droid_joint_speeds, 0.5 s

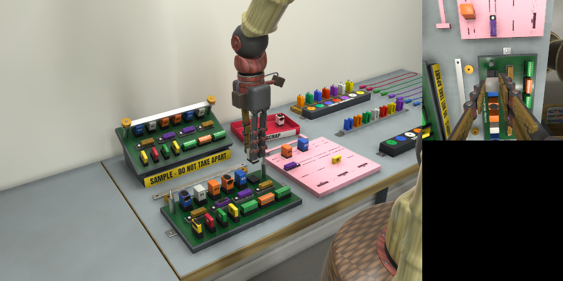R joints 1 5 36 100 -1 39 -89, 521 -11 118, -1 -1 -100, -100 3 1, 26. Torso joints 258. Base. Camera -160 514 589, 77 -45 -46, -53 -84 -6

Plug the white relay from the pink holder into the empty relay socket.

[0.00, 0.09, 0.07, -0.02, 0.00, -0.14, 0.01, 0.88, 0.000, 0.000, 0.000, 0.000]
